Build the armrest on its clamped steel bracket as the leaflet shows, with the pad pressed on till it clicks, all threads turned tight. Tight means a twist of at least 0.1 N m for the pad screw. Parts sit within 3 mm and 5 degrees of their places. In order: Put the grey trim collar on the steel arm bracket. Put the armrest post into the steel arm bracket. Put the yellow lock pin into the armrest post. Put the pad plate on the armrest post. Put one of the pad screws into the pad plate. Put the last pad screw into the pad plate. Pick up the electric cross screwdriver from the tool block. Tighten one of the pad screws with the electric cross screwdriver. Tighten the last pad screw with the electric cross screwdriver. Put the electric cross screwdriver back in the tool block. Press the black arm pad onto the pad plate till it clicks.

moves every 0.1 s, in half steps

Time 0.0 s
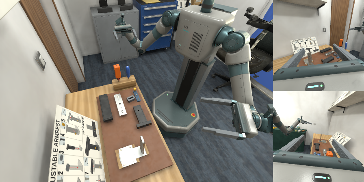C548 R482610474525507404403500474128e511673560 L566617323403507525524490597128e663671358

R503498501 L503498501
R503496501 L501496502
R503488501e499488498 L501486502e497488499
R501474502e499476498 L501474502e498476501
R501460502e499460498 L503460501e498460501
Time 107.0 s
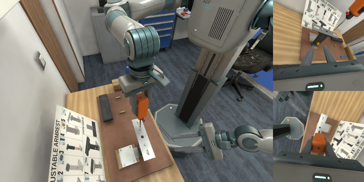C548 R502606320500600499412500453042e480547402 L539650304420558516474443578043e667574272

R524496425
R528506419
R526514426
R518514451
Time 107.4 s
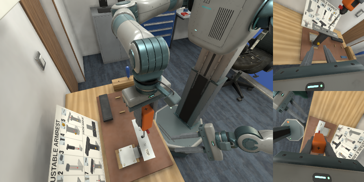C548 R506606308501600500412500453042e490546391 L539650303420558516474443577043e667574272

R510512475
R502506493
hold
hold
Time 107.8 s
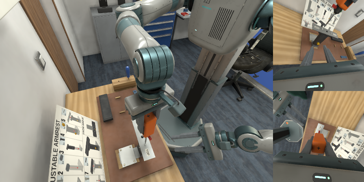C548 R507608303500600499412500453042e493547388 L539650304420558516474443578043e667574272

hold
hold
hold
R499500504
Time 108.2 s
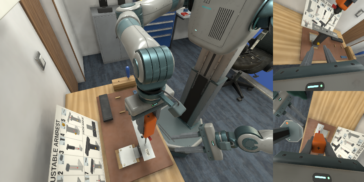C548 R507609302500600499412500453042e493547388 L539650304420558516474443578043e667574272

R499504504
R499508504
R501512504
R501516504
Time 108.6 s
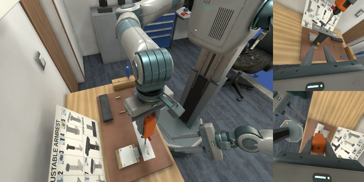C548 R507610302500600499412500453042e493548388 L539650304420558516474443578043e667574272

R501518504
R501514504
R501516504
R499516504
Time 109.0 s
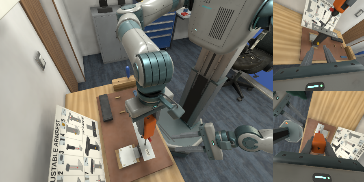C548 R507611302500600498412499453042e493548388 L540650304420558516474443578043e667574272

R499516503
hold
hold
hold
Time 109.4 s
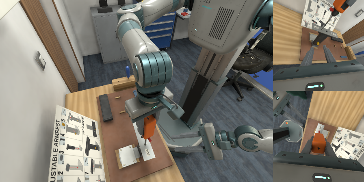C548 R507611302500600499412500453042e494548387 L540650304420558516474443578043e667574272

R499516504
hold
hold
hold
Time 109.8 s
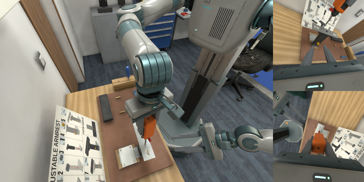C548 R507612302500600499412500452042e494549387 L540650304420558516474443578043e667574272

hold
hold
hold
R499514504
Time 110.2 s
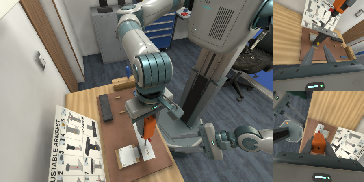C548 R507612302500600499412500452042e494549387 L540650304420558516474443578043e667574272

hold
hold
hold
hold
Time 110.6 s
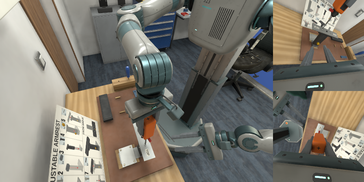C548 R507612302500600499412500452042e493549388 L540650304420558516474443578043e667574272

hold
R501512504
hold
R501512504
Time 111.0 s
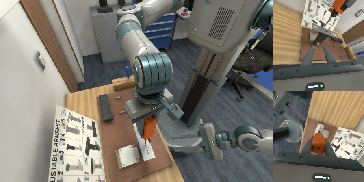C548 R507612302500600499412500453042e493549388 L540650304420558516474443578043e667574272

hold
hold
R499512504499500498500
hold
